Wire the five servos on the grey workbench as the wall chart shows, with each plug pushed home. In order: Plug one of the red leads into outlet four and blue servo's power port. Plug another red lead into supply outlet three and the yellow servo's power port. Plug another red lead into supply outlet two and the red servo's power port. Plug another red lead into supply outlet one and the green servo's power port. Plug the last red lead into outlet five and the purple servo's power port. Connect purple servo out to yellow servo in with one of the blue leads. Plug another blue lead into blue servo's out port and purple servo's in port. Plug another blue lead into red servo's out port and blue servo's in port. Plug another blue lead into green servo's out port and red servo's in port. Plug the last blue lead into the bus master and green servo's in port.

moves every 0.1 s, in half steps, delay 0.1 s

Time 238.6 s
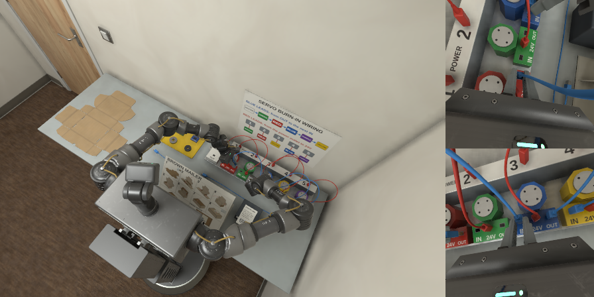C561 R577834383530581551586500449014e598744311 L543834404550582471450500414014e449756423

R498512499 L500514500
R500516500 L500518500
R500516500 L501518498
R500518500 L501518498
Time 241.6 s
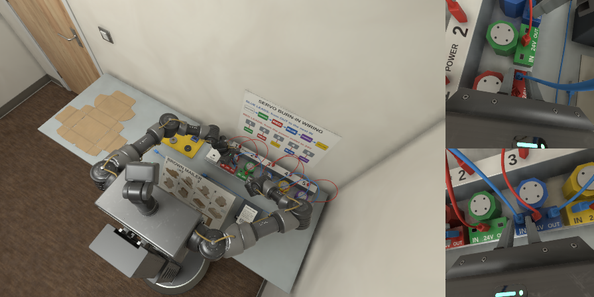C561 R577837382530581550586500449021e598746311 L543836404550581471450500414021e450758422

R498488495 L495488502
R494470489502500501500 L492468505
R486444480 L488438508
R478416468499494497500 L484408509
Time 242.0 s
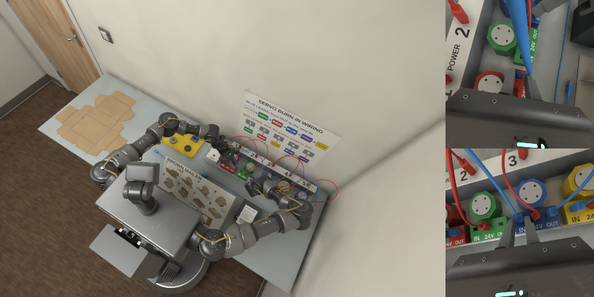C561 R576832380529581551586501449021e599743310 L542830405550581471450500414021e447754424

R468392462496484494500e500412496 L481382510
R458378460491472490500 L472370513
R449374465486454486500 L458368514e454414529
R443376469480436479500 L437380514e434420532
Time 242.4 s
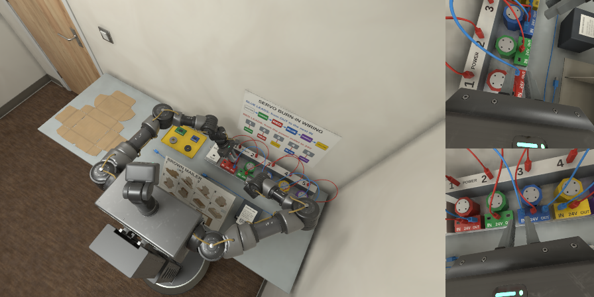C561 R570813374526581552592496461021e599725307 L538810407550581471450500413021e441740430

R440382477480422475500 L407408513e411440536
R437388480480412473500 L384446513e390470539
R435386485483408472500 L371488512e378496538
R435388485487406472500 L365532510499502502500e379520530
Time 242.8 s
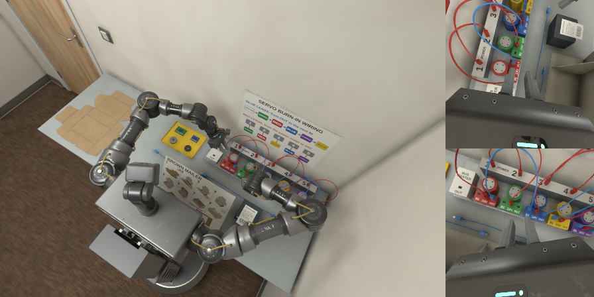C561 R559790369513585552597478512021e596709300 L521794409551581472450501413021e421732437

R436388484492404471500 L367562506e376540527
R436390484496404473500e490468464 L367576504e378548517
R436390484500404472500e487454452 L370580503
R437398486504404474500e485458456 L372580504
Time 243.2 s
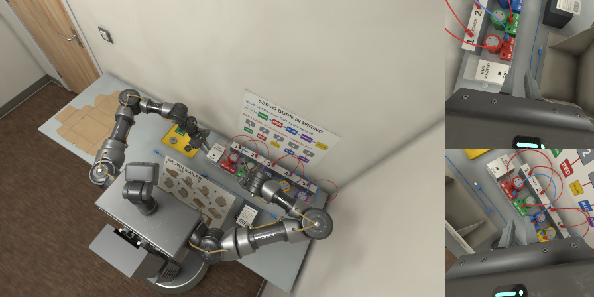C561 R545767366495586551560462571021e594700291 L492807410550582471449501414021e397740440

R439416491508402473500e487468463 L376578505499500502500
R441440497512400475500e498492484 L389566504
R449470504516402474500 L418550502
R454496508520402476500 L450532502
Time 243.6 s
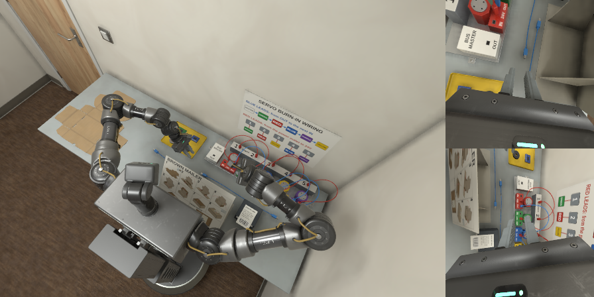C561 R535754365480585548506452587021e593696287 L472819411550582471450500414021e377748438

R458516514526402476500 L478516500
R461536517530404477500e517544524
R465564523534406479500
R469588529536410480500
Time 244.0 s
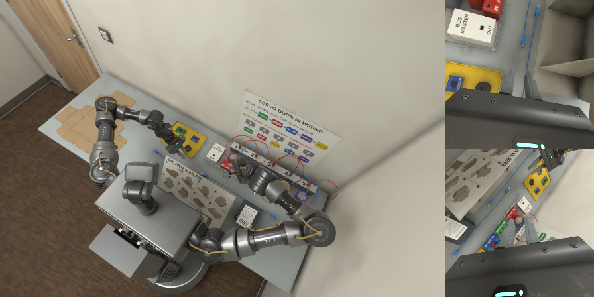C561 R527758367463582544447442562021e596704292 L468822411549582471449500414021e374749437

R474604535540412481500
R475612537543414482500
R477618536547416484500e512600546
R475618536551416484500e509594542
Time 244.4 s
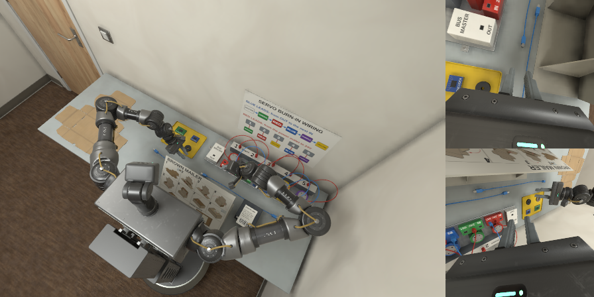C561 R521781375446575538418442498021e600722301 L468822411549582471449500414021e374749437

R475618536555418485500e503594542
R475616536558420488500e497596542
R475618536560424489500e490594541 Le500498500
R478620534561428492500e484590547
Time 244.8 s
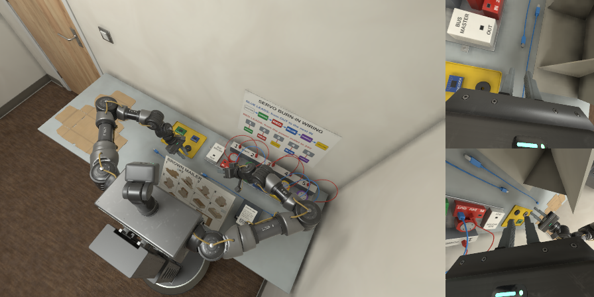C561 R517800381435568533428458444021e599740310 L468822411549582471449500414021e374749437

R477626532560434493500
R476628529554442493500
R475626525545456496500
R479610520531470497500
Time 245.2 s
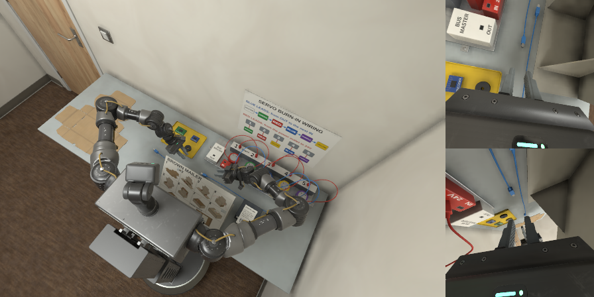C561 R512824387424560527459489410021e594756319 L468822411549582471449500414021e374749437

R485582511518484498500
R492546505509494499500
R497522501
hold
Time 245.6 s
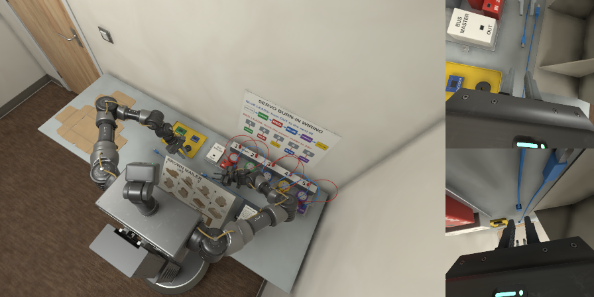C561 R510838389422557525469500405021e590764323 L468822411549582471449500414021e374749437

hold
hold
R492504503500498500508
R483508506500496500500
R465520512498494499500
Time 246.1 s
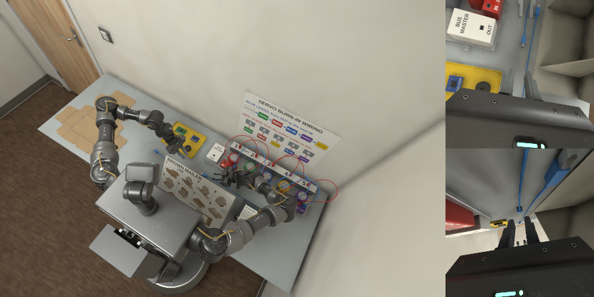C561 R509839389422557525469500405021e589765324 L468822411549582471449500414021e374749437

R452528518498492499500
R445536519498492499500
R450536517501494498500
R466526510501496498500e470514527
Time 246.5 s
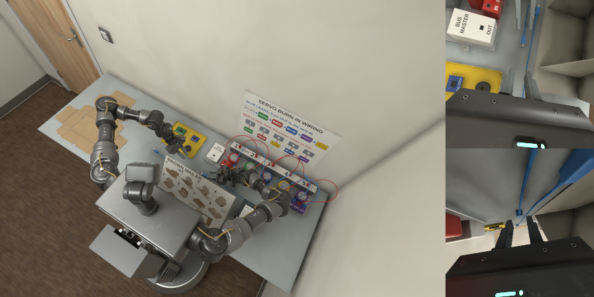C561 R500845392421558520474499403029e582770332 L468822411549582471449500414021e374749437

R483516506e482506514
Re492502505
R498504499
hold
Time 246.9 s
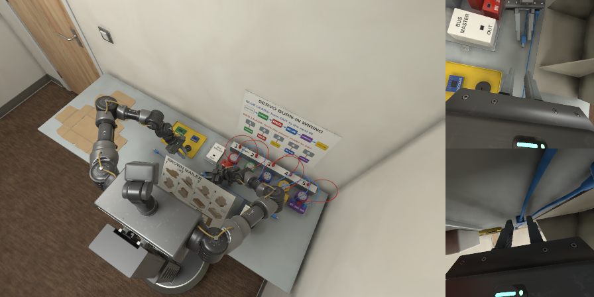C561 R497848393421558520475499403029e580771334 L468822411549582471449500414021e374748437

hold
hold
R500500500500500500471 L500500500500500500513
L500500500
hold
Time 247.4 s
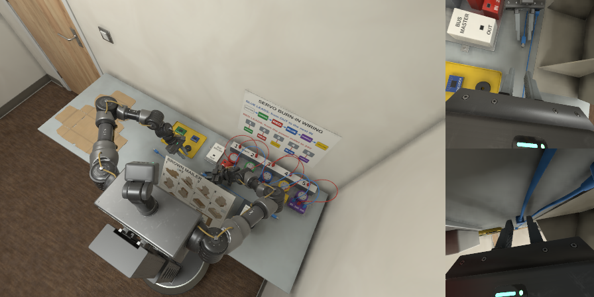C561 R497848394421558520475499403019e580771334 L468822411549582471449500414032e374748437

hold
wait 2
R500492500
R498478499
R497446503500502500500
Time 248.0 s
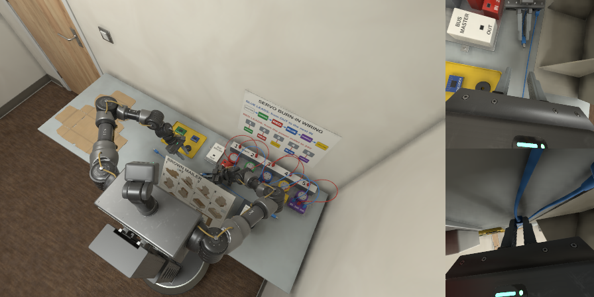C561 R497847393421558520475499403014e580770334 L468822411549582471449500414034e374748437

R492408505500504500500
R487374510500506500500
R482356512500506500500
R476352517500508500500e514414508
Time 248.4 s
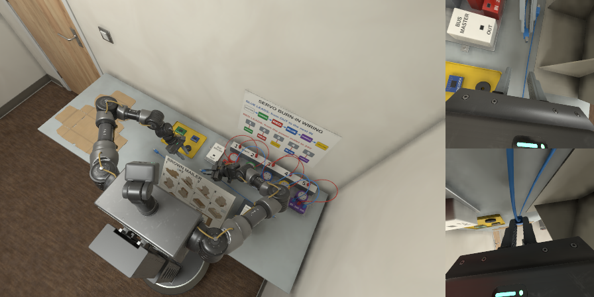C561 R495825395422558523472499404014e585758333 L468822411549582471449500414034e374748437

R473354520500508500500e506412513
R464356527500510500500e496414522
R453360533501510503500e487420529
R442364538502512501500
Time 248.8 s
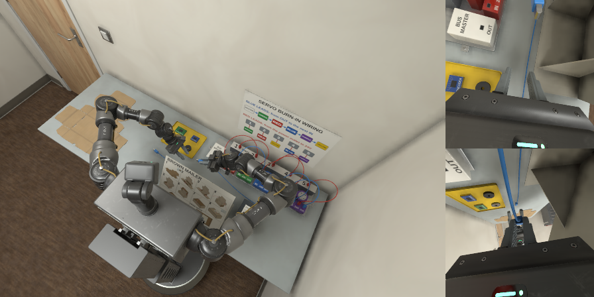C561 R489800399423558527466499406014e585742337 L468822411549582471449500414034e374749437

R436362544502512501500
R430370548500512500500
R424380552500512500500
R417388558502512501500
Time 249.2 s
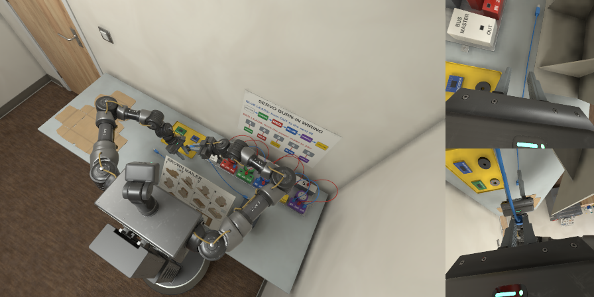C561 R477775407426558533459499409014e575726346 L468822411549582471449500414034e374748437

R411392562502512501500
R415400559502510501500e415426548
R422404551502510501500
R461420530502508501500
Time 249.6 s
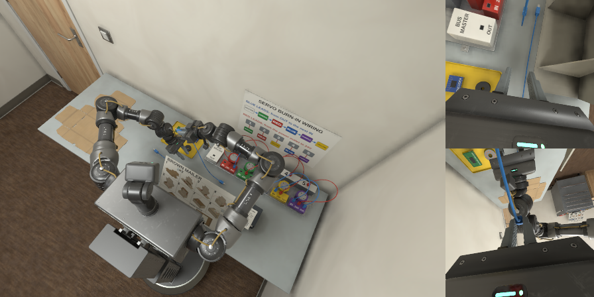C561 R460755419428558539453500412014e559712355 L468822411549582471449500414034e374748437

R513440494501506503500
R570460458499504502500 L508498495
R610474433 L521498489
R625480422500500500500 L542498480
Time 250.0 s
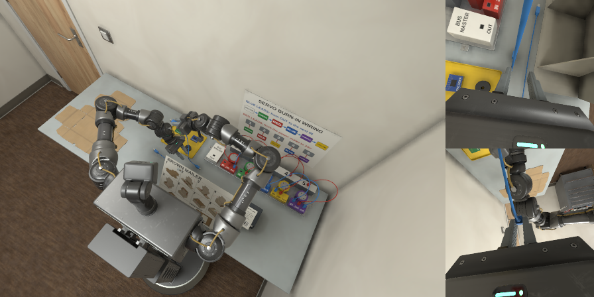C561 R464744417429557542449500414014e567707348 L468822411549582471449500414034e376748437

R627484421e601500393 L563498471
R609482429 L579496462
R586474445 L587496459
R555466463 L577496463
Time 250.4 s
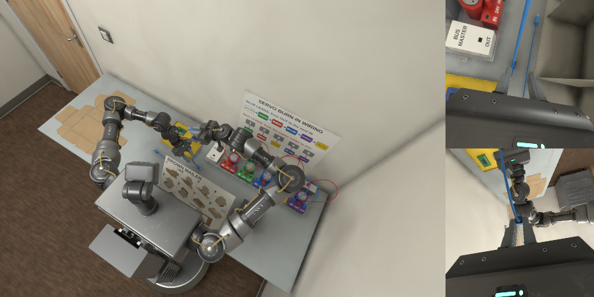C561 R487740403429557542449500414014e583707329 L481821405549582471449500414034e390750439

R525458484 L555498474
R504452495 L529498486
R496442500
R496432500
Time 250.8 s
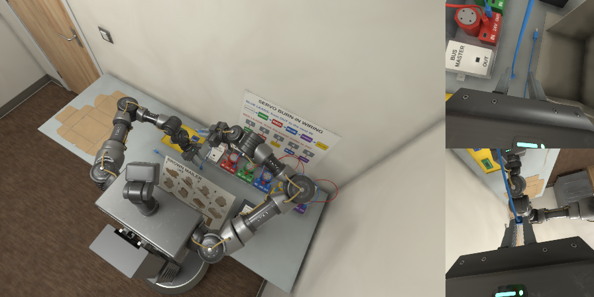C561 R492732400429557542449500414014e584703325 L491821400549582471449500414034e399751439

R500420500
R501420498
R501436498
R500462500
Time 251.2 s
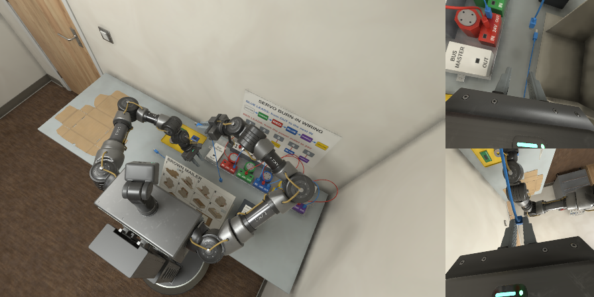C561 R492718400429557541449500414014e581696323 L491821400549582471449500414034e399751439

R499484502
hold
R500500500
hold
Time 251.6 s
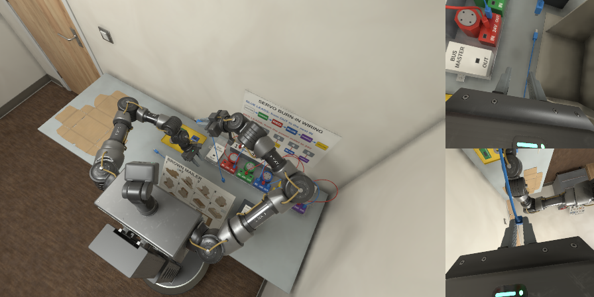C561 R492714400429557542449500414014e580695323 L491821400549582471449500414034e399751439

hold
hold
hold
hold
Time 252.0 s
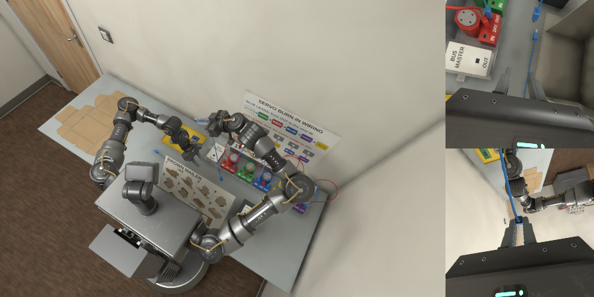C561 R492714400429557542449500414014e580695323 L491821400549582471449500414034e399751439

hold
hold
hold
hold
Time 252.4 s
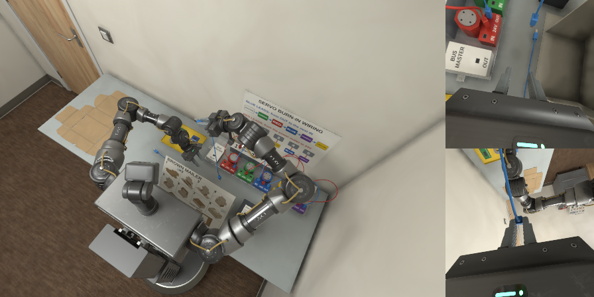C561 R492714400429557542449500414014e580695323 L491821400549582471449500414034e399751439

hold
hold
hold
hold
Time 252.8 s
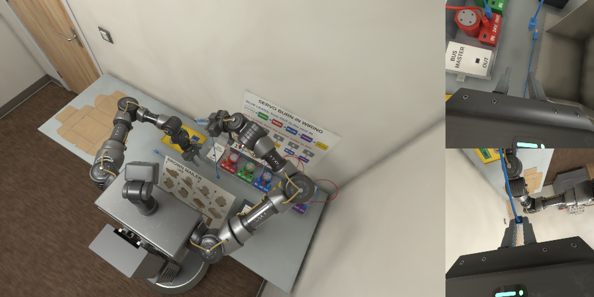C561 R492714400429557542449500414014e580695323 L491821400549582471449500414034e399751439

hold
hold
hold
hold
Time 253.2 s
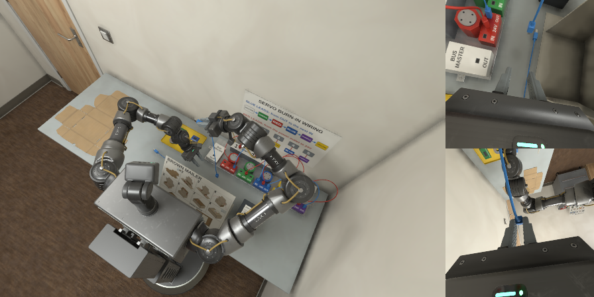C561 R492714400429557542449500414014e580695323 L491821400549582471449500414034e399751439

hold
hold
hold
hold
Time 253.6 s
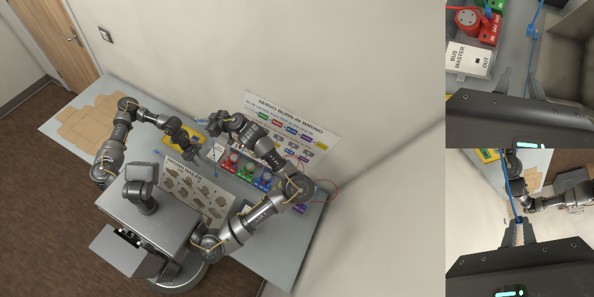C561 R492714400429557542449500414014e580695323 L491821400549582471449500414034e399751439

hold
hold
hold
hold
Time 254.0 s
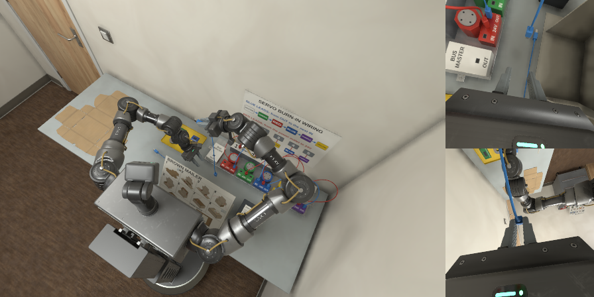C561 R492714400429557542449500414014e580695323 L491821400549582471449500414034e399751439

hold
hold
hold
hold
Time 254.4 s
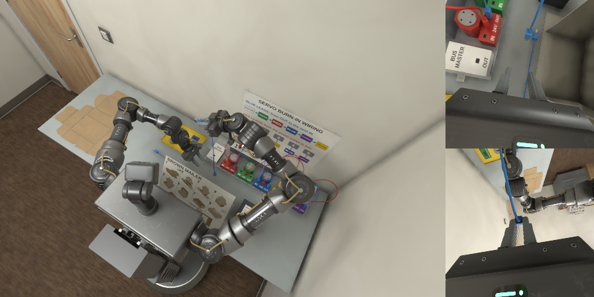C561 R492714400429557542449500414014e580695323 L491821400549582471449500414034e399751439

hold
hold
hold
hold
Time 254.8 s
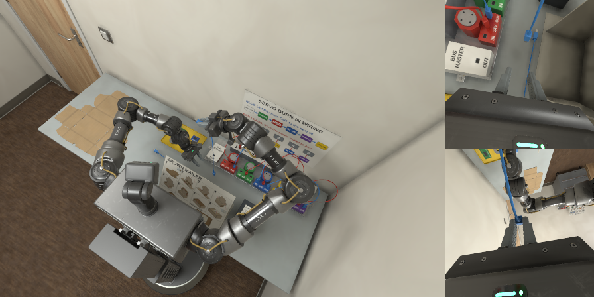C561 R492714400429557542449500414014e580695323 L491821400549582471449500414034e399751439

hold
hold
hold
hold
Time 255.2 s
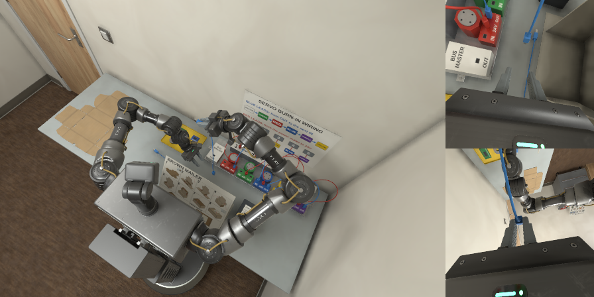C561 R492714400429557542449500414014e580695323 L491821400549582471449500414034e399751439

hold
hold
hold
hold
